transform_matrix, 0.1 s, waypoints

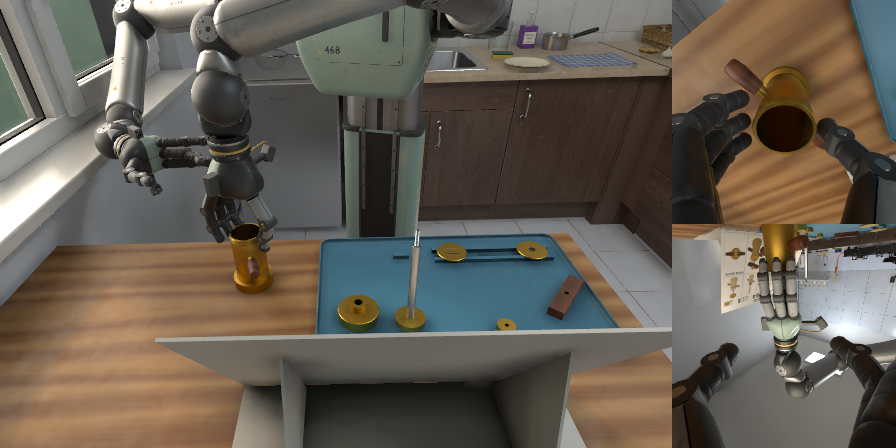R 479 -250 165, 34 94 0, -94 34 0, 86, tips 0 -53 145, 23 102 129, 0 51 146, -23 102 129. L 548 -67 103, -1 -1 -100, 25 97 -1, 63, tips 0 41 145, 23 -40 146, 0 -39 147, -23 -39 147. Base. Camera 1038 292 505, -78 -31 -55, -35 94 -3
right matrix: 0.000 -0.940 0.341 0.479 -0.004 0.341 0.940 -0.250 -1.000 -0.001 -0.003 0.165; gripper: 0.086; thumb: 0.000 -0.053 0.145; index: 0.023 0.102 0.129; middle: 0.000 0.051 0.146; ring: -0.023 0.102 0.129
left matrix: -0.969 0.247 -0.006 0.548 0.247 0.969 -0.009 -0.067 0.003 -0.010 -1.000 0.103; gripper: 0.063; thumb: 0.000 0.041 0.145; index: 0.023 -0.040 0.146; middle: 0.000 -0.039 0.147; ring: -0.023 -0.039 0.147
base: 0.000 0.000 0.000

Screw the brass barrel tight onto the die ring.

right matrix: -0.008 -0.940 0.341 0.479 -0.014 0.341 0.940 -0.250 -1.000 0.003 -0.016 0.166; middle: 0.000 0.052 0.146
left matrix: -0.977 -0.212 -0.014 0.548 -0.211 0.977 -0.013 -0.067 0.016 -0.009 -1.000 0.104; gripper: 0.062; index: 0.023 -0.040 0.147
base: 0.000 0.000 -0.001
